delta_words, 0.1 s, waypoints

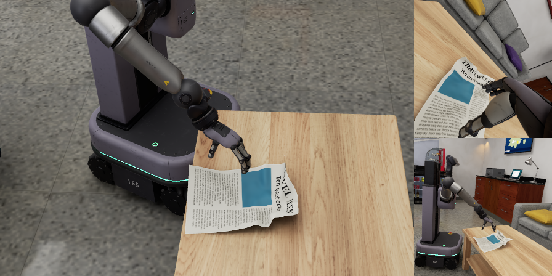R 0 1157 1206, -1 100 -6, 90 -2 -44, 81, tips 13 -9 104, 17 87 105, 3 88 105, -10 88 102. Camera 1699, -3 67 74, 100 5 0

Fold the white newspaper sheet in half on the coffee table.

R right 30 near 10 cw 7 close 12t500508501i500497500m500495500r500493500
